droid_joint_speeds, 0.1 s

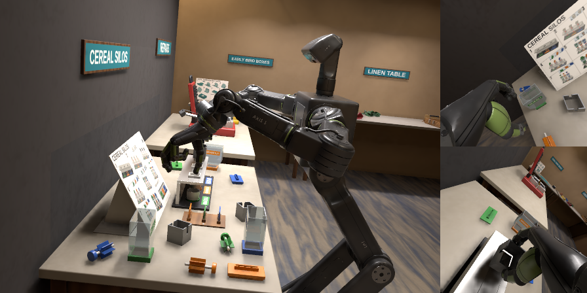R joints 93 53 -105 99 -115 105 -45, 473 -374 172, -1 0 -100, 1 -100 0, 53, tips 15 11 124, 23 79 125, 6 79 125, -10 42 56, -22 42 51. L joints 60 80 -44 110 73 -74 28, 472 399 291, 1 0 -100, -100 0 -1, 58, tips 15 -10 124, 24 -83 126, 6 -83 126, -10 -40 66, -21 -39 59. Torso joints 425. Base. Camera 369 1462 605, 1 -97 -22, -99 -3 10

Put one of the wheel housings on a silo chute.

[-0.06, 0.00, -0.02, 0.00, -0.04, -0.05, 0.04, 0.60, 0.000, 0.000, 0.000, 0.000, 0.000, 0.000, 0.000, 0.000, 0.000, 0.000, 0.000, 0.000, 0.000, 0.000, 0.000, 0.00, 0.00, 0.00, 0.00, 0.00, 0.00, 0.00, 0.40, 0.000, 0.000, 0.000, 0.000, 0.000, 0.000, 0.000, 0.000, 0.000, 0.000, 0.000, 0.000, 0.000, 0.000, 0.000, 0.000, 0.000, 0.000, 0.00]
